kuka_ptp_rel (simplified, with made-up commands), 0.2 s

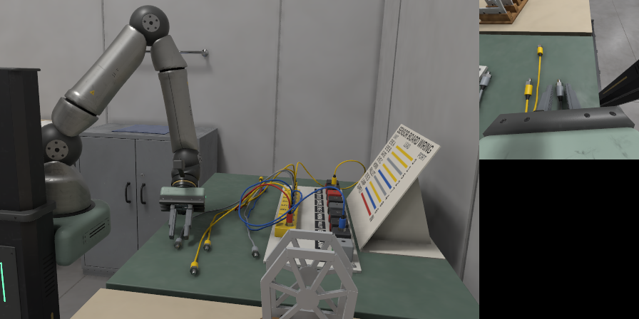R joints 58 32 -7 139 -66 49 -13, 14 -324 28, -75 -14 -65, -18 98 0, 24. Torso joints 519. Base. Camera -896 -620 413, 97 16 -21, 17 -98 3

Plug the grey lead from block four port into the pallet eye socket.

PTP_REL {A1 -0.24, A2 1.27, A3 -0.45, A4 0.17, A5 -1.60, A6 -0.86, A7 1.81}
